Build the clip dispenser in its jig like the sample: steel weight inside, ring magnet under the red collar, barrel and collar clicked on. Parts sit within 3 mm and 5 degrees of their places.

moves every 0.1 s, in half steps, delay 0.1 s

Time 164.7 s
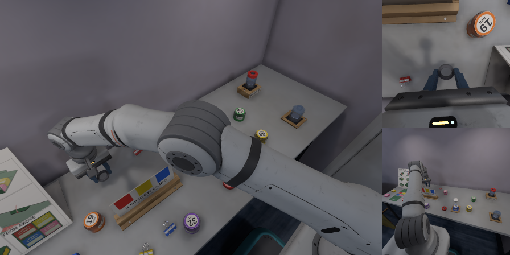C549 R419649326500600500426500433039e501557295

R595450536
R601464538
R605472539
R607480540
R608486542
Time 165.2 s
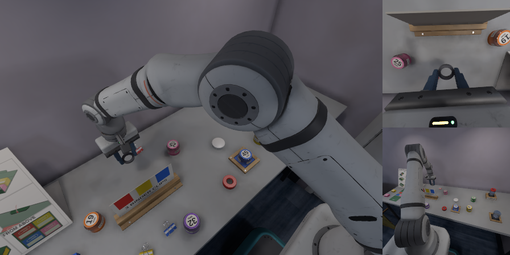C549 R444637336500600500426500433039e517534298

R608492542
R606494542
R607496540
R609498541
R608498542
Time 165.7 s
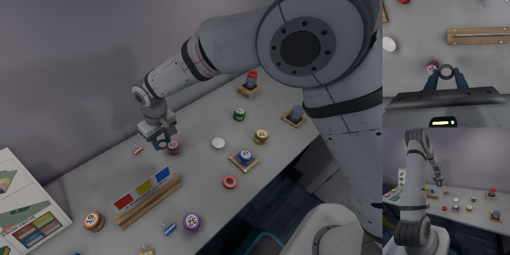C549 R473635347500600500426500433039e533521302

R608498542
R609500541
R609500541
R608498542
R608500542
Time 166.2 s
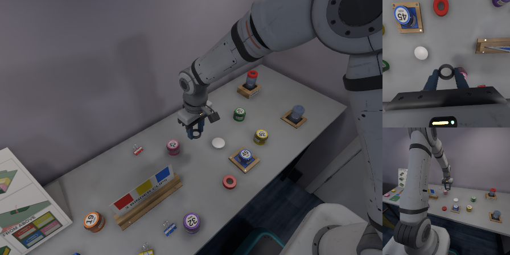C549 R502635358500600500426500433039e548515306

R608500542
R609500541
R609498541
R609498541
R608500542
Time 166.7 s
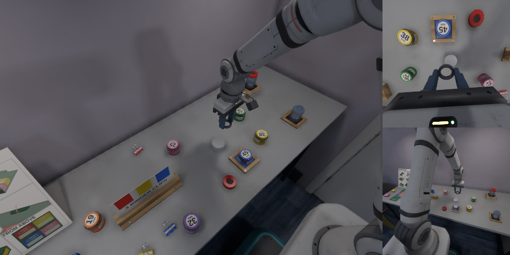C549 R531635370500600500426499433039e562512310

R608500542
R609500541
R609500541
R608500542
R608498542
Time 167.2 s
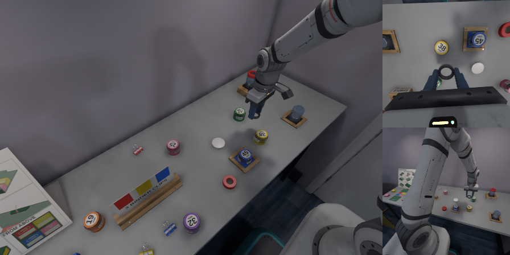C549 R560635381500600500426499433039e575512315

R609498541
R609500541
R609500541
R608500542
R603500539
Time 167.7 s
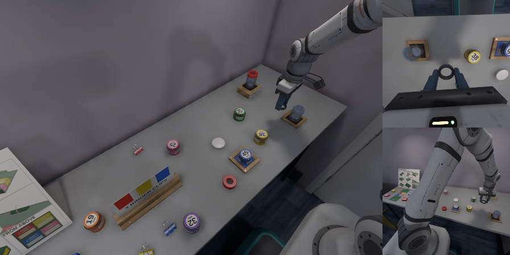C549 R588635392500600500426499433039e588516322

R595502536
R580510531
R562522523
R535528514
R513528504
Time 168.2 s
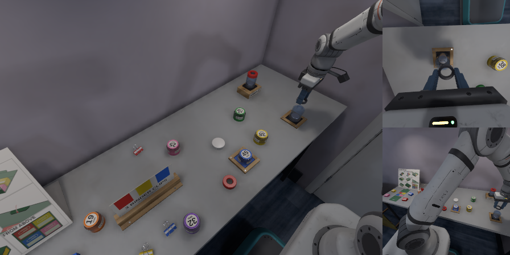C549 R613638401500600500426500433039e600523329

R500518500
hold
hold
hold
R500500500
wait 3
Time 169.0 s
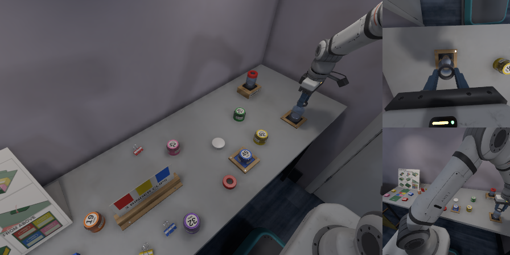C549 R613641402500600500426500433039e600525330

R499512502
R499526502
R499530502
R500524500
R501516498
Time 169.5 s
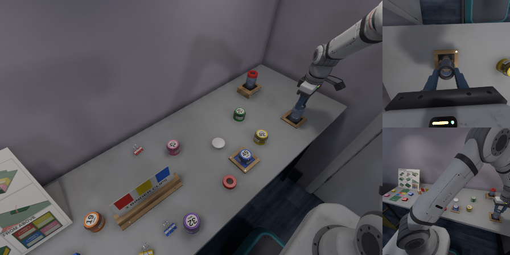C549 R613646402500600500426500433039e601527333

R501520498
R501522498
R501522498
hold
R500504500
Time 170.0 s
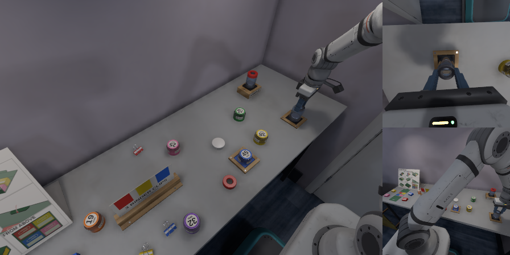C549 R613648402500600500426500433038e601528334

hold
hold
R500504500500500500510
R500504500500500500508
hold
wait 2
